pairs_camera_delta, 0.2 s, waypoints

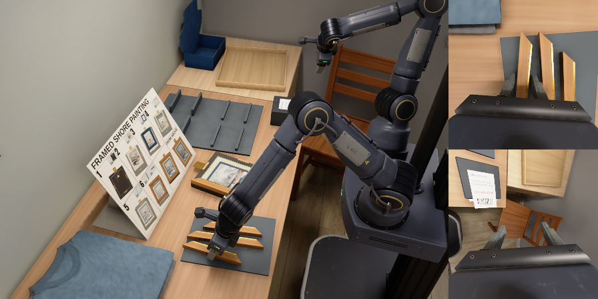R 369 -346 1654, 2 24 97, 4 -97 24, 76. L -32 303 1276, -30 65 70, 35 -61 72, 34. Base. Camera 1080, 1 -76 -65

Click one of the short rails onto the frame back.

R: position x=+0 y=+0 z=+0 | L: position x=+0 y=+0 z=+0 grip=-34 | base forward=+0 left=+0 turn_left=+0.0
